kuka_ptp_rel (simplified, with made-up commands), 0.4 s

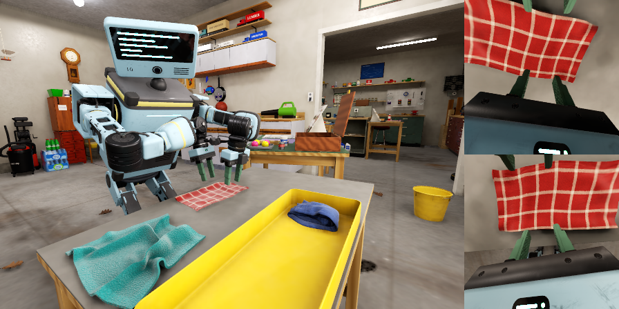R joints 103 8 -83 114 57 -102 87, 407 42 54, 24 6 -97, 21 -98 0, 47. L joints 111 18 -81 84 86 -97 -114, 523 61 56, -18 -1 -98, -2 100 -1, 47. Torso joints 295. Base. Camera 1068 -535 302, -66 73 -18, 74 67 -2

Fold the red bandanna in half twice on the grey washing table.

R: PTP_REL {A1 2.68, A2 2.51, A3 -2.03, A4 0.46, A5 5.16, A6 0.77, A7 9.16}
R: GRIP(51.7)
L: PTP_REL {A1 0.00, A2 -6.68, A3 -0.40, A4 -6.20, A5 0.47, A6 -0.17, A7 1.04}
L: GRIP(51.6)
SET_torso({t1 1.0})
